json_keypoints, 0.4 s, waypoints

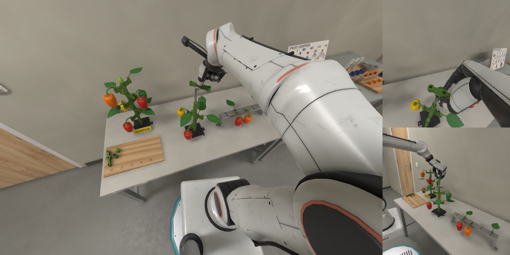R 571 48 419, 17 29 -94, 86 -52 0, 11, tips 22 43 176, 22 87 178, 10 64 89, -14 60 80, -31 59 72. Base. Camera 14 150 801, 60 -6 -80, -9 -100 0
{"arm": {"points": [550.6, 13.4, 532.4, 557.8, 56.3, 419.4, 584.5, 40.2, 419.3], "thumb": [21.8, 43.2, 176.3], "index": [21.9, 87.3, 177.5], "middle": [9.6, 64.0, 88.8], "ring": [-14.1, 60.1, 80.0], "little": [-31.0, 59.1, 72.4]}, "base": [0.0, 0.0, 0.000]}

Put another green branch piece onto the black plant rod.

{"arm": {"points": [550.4, 22.8, 531.4, 562.4, 62.9, 418.5, 579.5, 52.6, 418.4], "thumb": [22.6, 54.2, 173.7], "index": [23.9, 77.2, 174.9], "middle": [9.6, 64.1, 88.7], "ring": [-14.2, 59.6, 80.5], "little": [-30.1, 58.6, 72.8]}}
